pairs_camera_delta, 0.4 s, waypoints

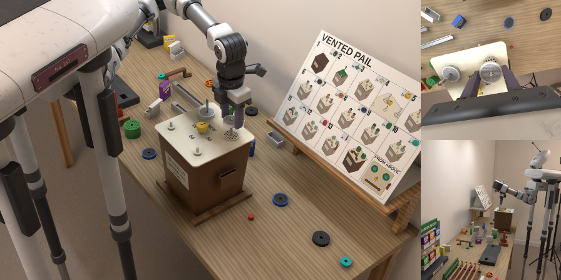R 59 -58 1320, 4 74 67, 59 53 -61, 48. Base. Camera 1117, 1 -76 -65

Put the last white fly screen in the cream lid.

position x=-1 y=+30 z=+26 grip=-2 | base forward=+0 left=+0 turn_left=+0.0
